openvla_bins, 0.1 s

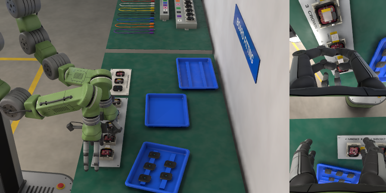R -187 216 1514, 0 86 51, 3 -51 86, 126, tips 18 -74 147, 18 74 147, -18 74 147, -18 -74 147. L -145 153 1643, 6 84 54, 96 11 -28, 0, tips 0 0 147, 18 -11 108, -18 -11 108, -18 12 108. Base. Camera 1883, 0 -83 -55

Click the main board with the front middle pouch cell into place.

128 128 128 128 128 128 255 128 128 128 128 128 128 128 128 128 128 128 128 128 131 130 128 128 128 0 128 128 128 128 128 128 128 128 128 128 128 128 128 128 128
